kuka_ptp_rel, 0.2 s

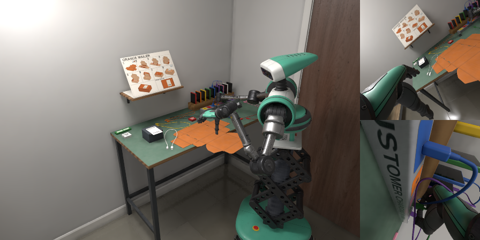R joints 56 39 -34 38 -22 -70 17, 531 -692 906, -52 -75 -41, 82 -58 0, 3, tips 17 34 106, 18 59 108, 7 45 63, -11 43 56, -22 42 50. L joints 7 48 45 132 85 -96 -6, 370 342 1129, 24 -13 -96, -84 46 -27, 96, tips 15 12 123, 21 -106 124, 4 -106 125, -13 -107 122, -28 -104 102. Torso joints 273. Base. Camera -9 1571 1763, 37 -83 -42, -92 -39 -4

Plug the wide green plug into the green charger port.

R: PTP_REL {A1 0.04, A2 -0.03, A3 -0.02, A4 -0.08, A5 -0.02, A6 0.03, A7 0.01}
R: GRIP(0.0)
